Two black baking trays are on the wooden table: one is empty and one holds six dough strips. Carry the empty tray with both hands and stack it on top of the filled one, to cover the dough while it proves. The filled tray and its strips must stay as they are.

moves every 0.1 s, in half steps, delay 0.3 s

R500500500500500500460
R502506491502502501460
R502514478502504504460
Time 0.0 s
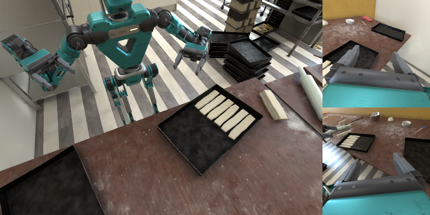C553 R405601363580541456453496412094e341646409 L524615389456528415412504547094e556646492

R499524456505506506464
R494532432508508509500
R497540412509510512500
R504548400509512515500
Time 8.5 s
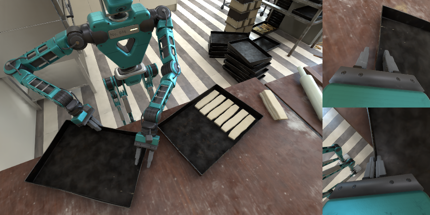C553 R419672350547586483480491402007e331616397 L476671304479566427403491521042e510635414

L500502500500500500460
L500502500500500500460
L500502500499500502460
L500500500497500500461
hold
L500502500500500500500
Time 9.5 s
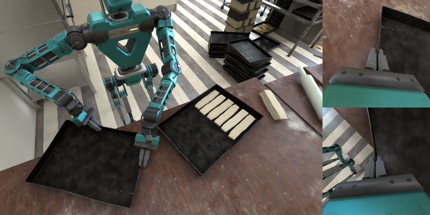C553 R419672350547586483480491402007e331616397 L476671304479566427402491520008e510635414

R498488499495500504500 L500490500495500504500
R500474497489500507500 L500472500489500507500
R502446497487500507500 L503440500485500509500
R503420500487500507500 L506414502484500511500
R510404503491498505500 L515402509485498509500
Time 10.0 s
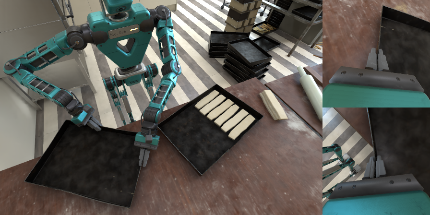C553 R419671350546587481480490403007e331615397 L476671304479565427402491520007e511636415

R519406508496494502500 L531406519489496507500
R539438512497490500500 L555436533494492505500
R555472520497486500500 L579472548495488504500
R566490523498486499500 L590494557496486502500
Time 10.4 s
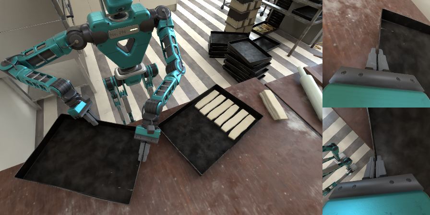C553 R421654350543587476482482403008e332613394 L479653306478559422402488518007e519634416

R566494523498484499500 L590496557496486502500
R566496523498484499500 L589498559496486502500
R567498521498484499500 L589498559493486502500
R568498520498484499500 L589498561493484502500
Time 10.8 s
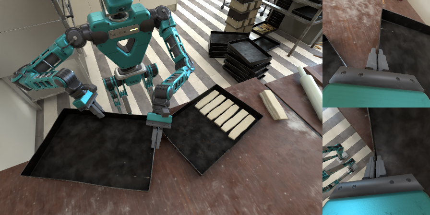C553 R433648355545587481493482402008e344627384 L496647317486559420401488508007e533639426

R570496521498484499500 L589498561494484501500
R570496521498484499500 L587498560494486501500
R571496519498484499500 L587498560496486502500
R571496519498482499500 L586498562494484501500
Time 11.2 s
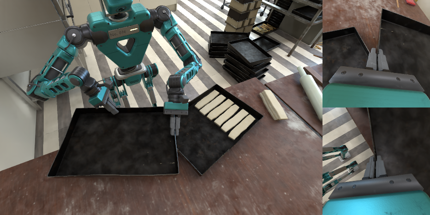C553 R449649359547587487506482402008e360634376 L516647331497559419401488494007e545643440

R572496518498482499500 L585498561494484501500
R574496519498484499500 L586498562494484501500
R575496518497484498500 L586496562494484501500
R576496516497482498500e575506492 L585496563494484501500
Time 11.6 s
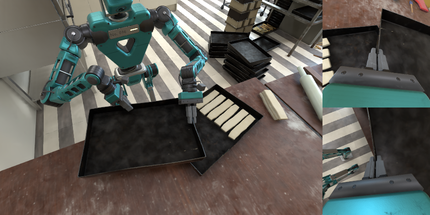C553 R465649364548588494520483404008e376637371 L535647345508559420403488481007e554644455

R578496517500482497500e575504495 L585496563494484501500
R581496517500482497500 L586498562494484501500
R580496514498482499500 L586496562494484498500
R583496514498482499500 L585496563494482498500
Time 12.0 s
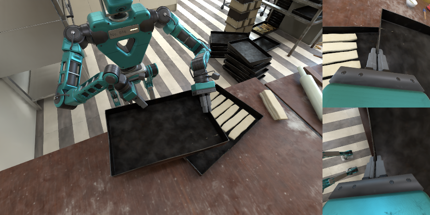C553 R482649368548587500533482407008e394638368 L554647359519559422406487467007e561640471

R585496515500482497500 L584496565494482501500
R586496513500480497500 L584498565494482501500
R587498512498480496500 L583498562494482498500
R583502511498484496500 L577502557494484498500e507454559
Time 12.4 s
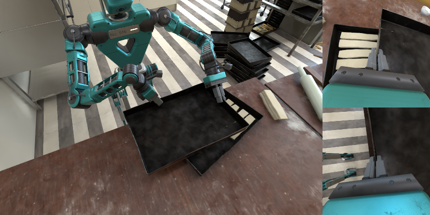C553 R500649372547588508546483413008e411634368 L573647374531559425412487454008e565634487

R575506510500486497500 L569506551496486499500e505458549
R555506507500488497500 L550506536496490499500e503466535
R536506503497492498500 L532506524494494498500
R516502499 L514500511492498497500
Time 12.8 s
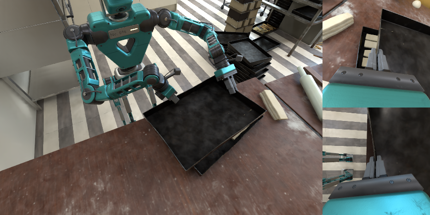C553 R519650375546587515559483421008e427629371 L591648387541559430420487442008e567624500

R504498498
R500496497500502497500 L498496499
hold
hold
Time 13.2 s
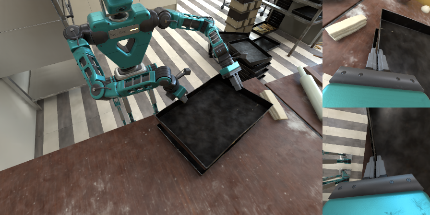C553 R526651377545588517563482424008e431628373 L597650392545558432423487438008e567621503

R498504499501502498500 L500504497496502499500
R498514499503502500500 L498514499498502499500
R500524500507500501500 L500526500502502501500
R499528502507500501500 L498530499502502501500
R499524502 L498526499
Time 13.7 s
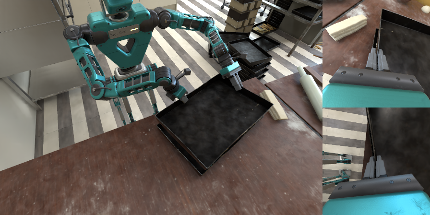C553 R526652376546587518562483424008e431629373 L597651392545559433423488438008e567622503

R498518499 L498520499496502499500
R498514499500500500500 L498516499496502499500
R500512500 L498512499
R499508502500502500500 L500508500497504500500
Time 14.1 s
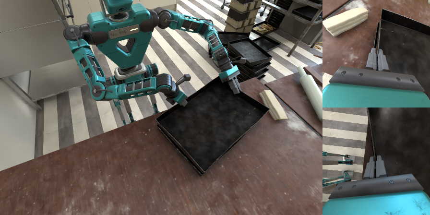C553 R525659377545587522563487423008e431631374 L597658392544562435423489437008e566626501

R499504502500502500500 L500504500
R498502499 L497504500497502500500
hold
hold
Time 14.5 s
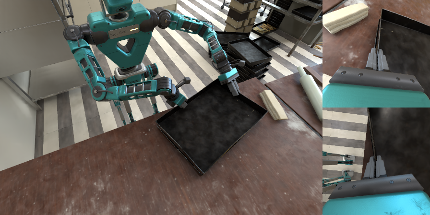C553 R526662377544587523563488423007e431632375 L597661392544563435423490437008e565627501

R500504497500500500540 L498506499502500501540
hold
hold
R500500503e499508504 L500498500
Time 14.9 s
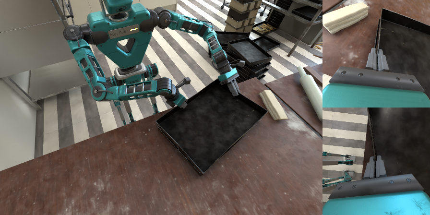C553 R525662377544587523563489423007e431632375 L597661392544563436423490437008e565627501

R500496503 L500496500
R500492500 L500492500
R498482499 L498484503
R494470498 L497472508
